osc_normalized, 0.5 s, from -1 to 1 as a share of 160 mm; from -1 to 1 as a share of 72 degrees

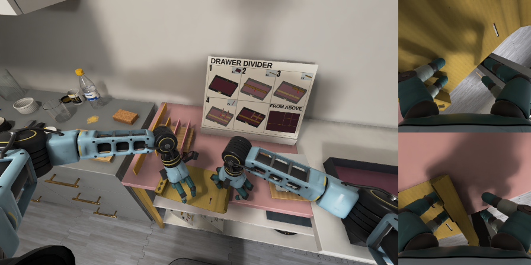R 402 -55 12, -4 -5 -100, -42 -90 6, 64, tips 20 -45 122, 19 35 118, -19 37 120, -19 -36 118. L 361 110 26, -26 -26 -93, -67 -65 37, 64, tips 19 40 125, 19 -40 125, -19 -40 125, -19 41 125. Base. Head 10 49. Camera 126 12 618, 65 11 -75, 17 -99 0

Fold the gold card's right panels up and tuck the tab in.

[0.035, 0.200, 0.058, 0.193, -0.064, 0.205, 0.00, -0.007, 0.092, -0.016, 0.000, 0.000, 0.000, 0.000, -0.007, -0.005, 0.000, 0.000, 0.000, 0.000, 0.000, 0.000, 0.000, 0.000, 0.000, -0.32, 0.000, 0.000, 0.000, 0.000, 0.000, 0.000, 0.000, 0.000, 0.000, 0.000, 0.000, 0.000, 0.000, 0.000, 0.000, 0.000, 0.000]
